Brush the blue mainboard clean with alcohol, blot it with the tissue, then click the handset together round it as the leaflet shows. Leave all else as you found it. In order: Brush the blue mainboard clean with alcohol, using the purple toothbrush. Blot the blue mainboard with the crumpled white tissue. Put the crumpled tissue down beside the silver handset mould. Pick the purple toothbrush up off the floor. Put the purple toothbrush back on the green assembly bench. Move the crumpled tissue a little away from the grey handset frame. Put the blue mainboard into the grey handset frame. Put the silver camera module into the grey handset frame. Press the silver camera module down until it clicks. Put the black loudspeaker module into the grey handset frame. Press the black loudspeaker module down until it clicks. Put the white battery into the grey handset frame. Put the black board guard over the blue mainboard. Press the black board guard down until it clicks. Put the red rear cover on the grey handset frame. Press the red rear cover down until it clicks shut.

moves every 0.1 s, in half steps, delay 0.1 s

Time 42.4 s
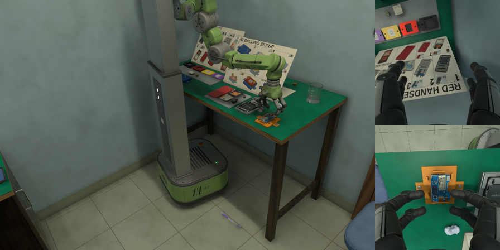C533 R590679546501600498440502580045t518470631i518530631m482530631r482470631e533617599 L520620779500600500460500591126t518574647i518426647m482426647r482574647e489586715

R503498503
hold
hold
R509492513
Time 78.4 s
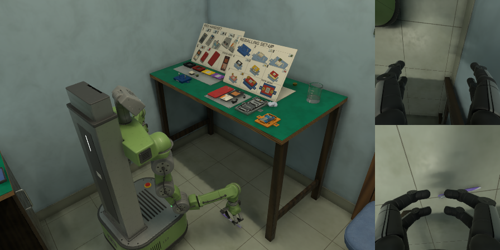C533 R543859531502600500458501591024t518480631i518520630m482520630r482480630e466800517 L397803677500600500433500575126t518574647i518426647m482426647r482574647e387768606

R486528563500580497500
R486528563503580497500
R484528563503582497500
R484526563502582496500
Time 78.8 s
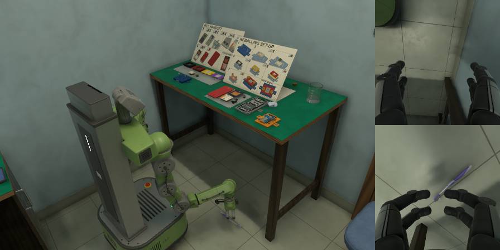C533 R540865544503600498514502599024t518480631i518520630m482520630r482480630e465801520 L397803677500600500433500575126t518574647i518426647m482426647r482574647e387768606

R485526561502580496500
R488530556503572497500
R490534546501560499500
R493536531501540499500
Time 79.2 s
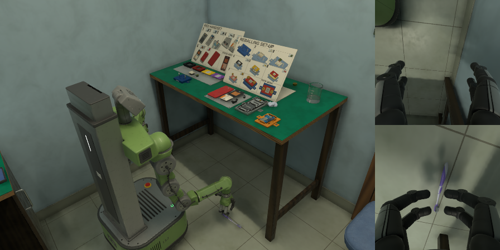C533 R537871556504600496563501578024t518480631i518520630m482520630r482480630e467801523 L396803677500600500433500575126t518574647i518426647m482426647r482574647e387768606

R495538515501522499500
R497532505
R500520503
R500508500
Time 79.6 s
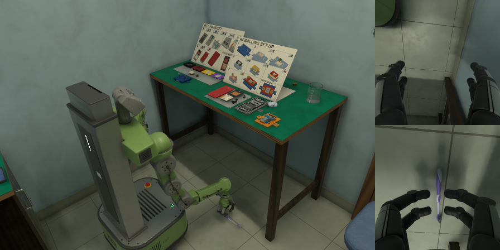C533 R536878560504600496574500568024t518480631i518520630m482520630r482480630e469801525 L396803677500600500433500575126t518574647i518426647m482426647r482574647e387769606

hold
hold
R500500500
R499502499500502500500
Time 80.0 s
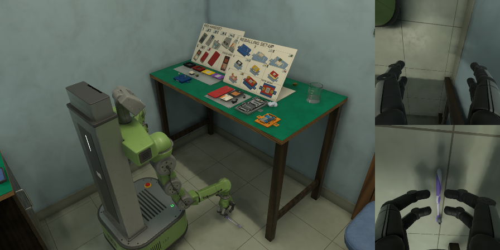C533 R536879560504600496574500568024t518480631i518520630m482520630r482480630e469801525 L396803677500600500433500575126t518574647i518426647m482426647r482574647e387769606

R492512497501504501500
R486524494503504500500
R479536492503506500500
R479540492501506501500
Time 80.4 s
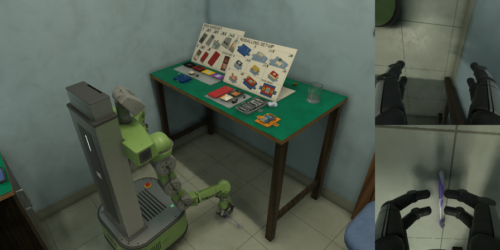C533 R534883559503600497575500566024t518480631i518520630m482520630r482480630e468801524 L396803677500600500433500575126t518574647i518426647m482426647r482574647e387769606

R485534495501504501500
R493524498
R497516500501502499500
R499512499
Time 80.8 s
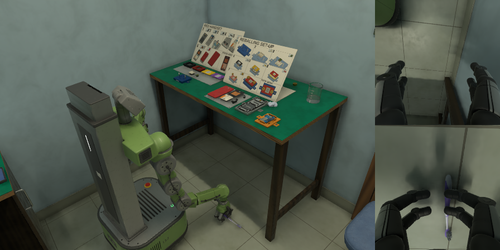C533 R532889558502600497577500564024t518480631i518520630m482520630r482480630e467802524 L396803677500600500433500575126t518574647i518426647m482426647r482574647e387769606

R501506499
R500502500
hold
Ri500502501
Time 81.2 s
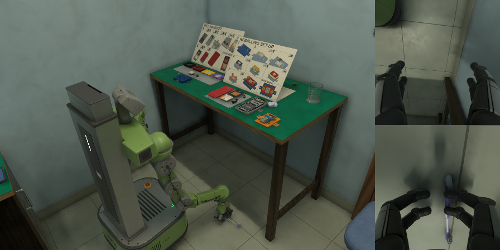C533 R532891558503600498577499563023t518480631i518519630m482520630r482480630e467802524 L396803677500600500433500575126t518574647i518426647m482426647r482574647e387769606

Ri500502502
R501502501
R503502503
R507500505i500503502m500501501
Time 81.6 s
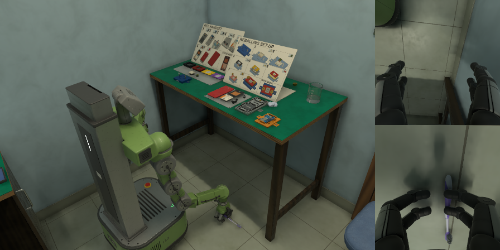C533 R532890558503600498577499563023t518480631i518519630m482520630r482480630e467802524 L396803677500600500433500575126t518574647i518426647m482426647r482574647e387769606

R508500506
R509502508i500504503
R508502509i500504503
R509502508i500505503
